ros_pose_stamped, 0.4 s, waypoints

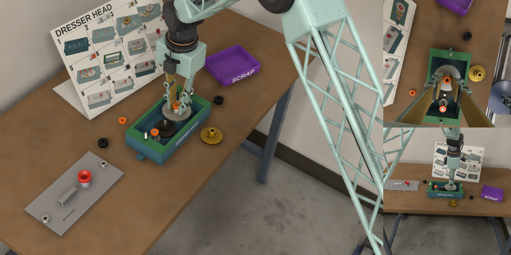R 836 -347 87, 0 0 -100, -100 -1 0, 27. Camera 202 599 1249, 35 -57 -74, -81 -58 7
pose: {position: {x: 0.8357, y: -0.3468, z: 0.0870}, orientation: {x: 0.712, y: -0.702, z: 0.001, w: 0.001}}
gripper: {position: 0.0272}

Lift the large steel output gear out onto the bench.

pose: {position: {x: 0.8459, y: -0.3704, z: 0.1487}, orientation: {x: 0.712, y: -0.702, z: 0.000, w: 0.001}}
gripper: {position: 0.0119}
